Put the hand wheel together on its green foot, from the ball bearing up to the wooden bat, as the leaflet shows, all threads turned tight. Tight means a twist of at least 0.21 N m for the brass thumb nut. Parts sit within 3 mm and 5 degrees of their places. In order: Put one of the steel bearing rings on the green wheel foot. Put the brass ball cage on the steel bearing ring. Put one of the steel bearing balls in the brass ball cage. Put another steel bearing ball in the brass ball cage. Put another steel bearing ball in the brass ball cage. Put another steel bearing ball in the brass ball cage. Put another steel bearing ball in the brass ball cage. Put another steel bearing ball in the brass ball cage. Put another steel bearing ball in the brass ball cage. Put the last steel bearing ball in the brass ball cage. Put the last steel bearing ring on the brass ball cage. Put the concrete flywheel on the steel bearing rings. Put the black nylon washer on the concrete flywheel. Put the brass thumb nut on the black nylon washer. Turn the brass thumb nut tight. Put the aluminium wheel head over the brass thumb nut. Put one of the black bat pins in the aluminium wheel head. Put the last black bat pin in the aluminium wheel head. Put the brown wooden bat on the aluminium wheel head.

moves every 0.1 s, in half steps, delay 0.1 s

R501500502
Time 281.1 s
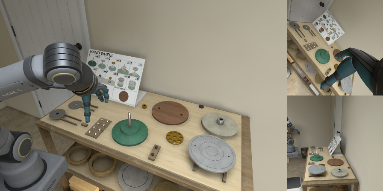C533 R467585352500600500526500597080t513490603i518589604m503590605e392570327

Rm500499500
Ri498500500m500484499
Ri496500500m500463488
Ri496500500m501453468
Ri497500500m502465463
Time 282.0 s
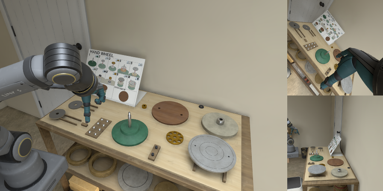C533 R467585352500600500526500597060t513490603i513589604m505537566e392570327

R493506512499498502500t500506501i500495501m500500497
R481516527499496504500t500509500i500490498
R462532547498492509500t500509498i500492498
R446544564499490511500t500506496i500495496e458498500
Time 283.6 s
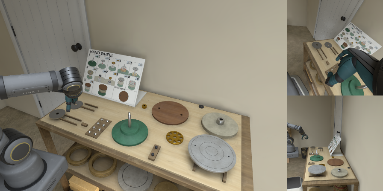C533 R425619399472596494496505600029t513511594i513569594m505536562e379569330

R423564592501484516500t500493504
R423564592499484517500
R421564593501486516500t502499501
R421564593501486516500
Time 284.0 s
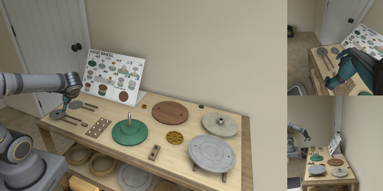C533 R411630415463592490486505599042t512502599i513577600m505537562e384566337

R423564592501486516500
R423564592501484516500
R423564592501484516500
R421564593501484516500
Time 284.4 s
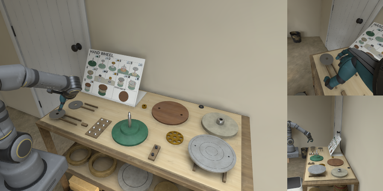C533 R397642430455588485476504597042t513502600i513577600m505537562e390564352

R426562587501486516500
R432556579502488514500
R447546566502490512500
R459534550503492510500
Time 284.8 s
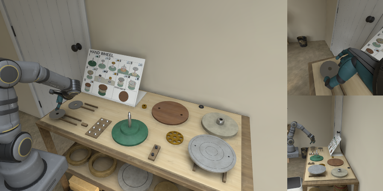C533 R384652445449584480467502594042t513502600i513577600m505537562e391566372

R473522535
hold
hold
R501500502500500500500
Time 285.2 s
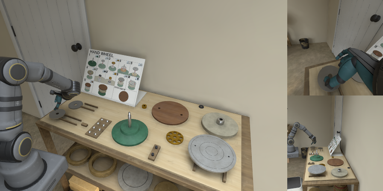C533 R379656450446582480465500594042t513502600i513577600m505537562e391570381

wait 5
R502498499
hold
hold
hold
R502516499t500498502i500503504
R503536497t502495505i500505506
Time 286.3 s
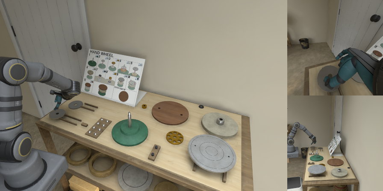C533 R380656450447582479465500594042t513502600i513577600m505537562e391570381

R503554497t502496504i500504504
R501560498
R502552499t498500500
R502540499t498500500
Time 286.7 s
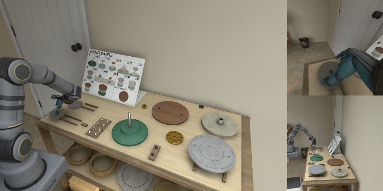C533 R380663450446582479464500593050t515497604i512582605m505537562e392572386

R502522499
hold
hold
Rt499499500
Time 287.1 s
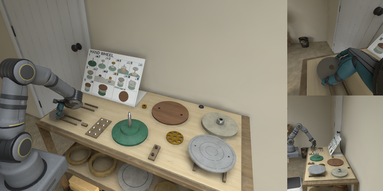C533 R380668450446582480465500593050t514497604i513583605m505537562e393574389

Rt498499500i499499500
Rt498501499i499497498
Rt499505495i499490490
Rt499510489i500488488
Rt499511495i500492500
R501498502501500502500t499512503i501489509m500500498
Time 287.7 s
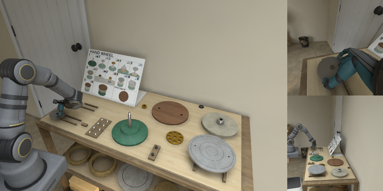C533 R380669450447582479464500593049t514498599i512584595m505537562e393574389

Rt500511508i501487509m500500497
Ri500488504
Rt500510500i500488497m500500497
Rt501511497i500489496
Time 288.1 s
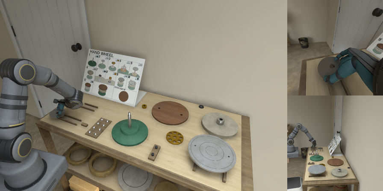C533 R380668450446582481465499594037t513505605i514573605m505537560e393574389

R498506499m500500497
Ri500498499
Rm500500497
hold
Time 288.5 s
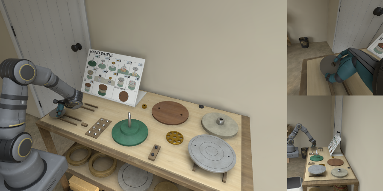C533 R380668450446582480464500593027t514511602i514564601m505537556e393574389

Rm500500498
Rm500501498
hold
hold
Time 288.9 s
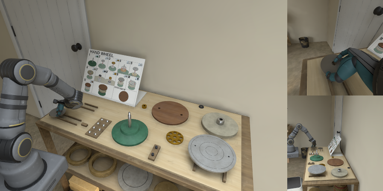C533 R380669450446582479464500593023t514515602i514564601m505538553e393574389

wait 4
Rt499500500i500501500
Rt499496502i499507503m500499502
Rt499483503i499517504m500500505
Rt499480503i499521503m500499508
Rt499481500i499521499
Ri500513496m500500504
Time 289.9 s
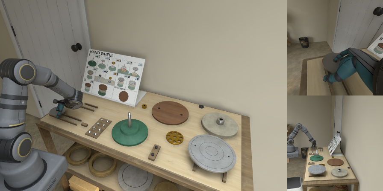C533 R380669450446582480464500593044t513500605i513578606m505537558e393574389

Ri500505499m500500502
Ri500499500
Ri500499500
hold
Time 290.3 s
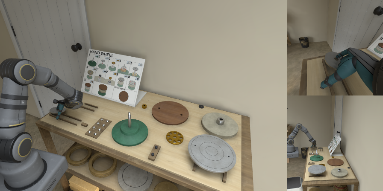C533 R380669450446582480464500593059t513491604i513589604m505536562e393574389

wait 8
R500496500
R500486500
R500470500
R502452499
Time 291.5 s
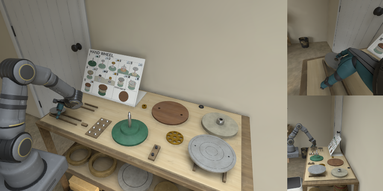C533 R380667450446582480465500593059t513490603i513588604m505536562e393574389

R500440500500498500500
R500440500
R500452500
R502470499
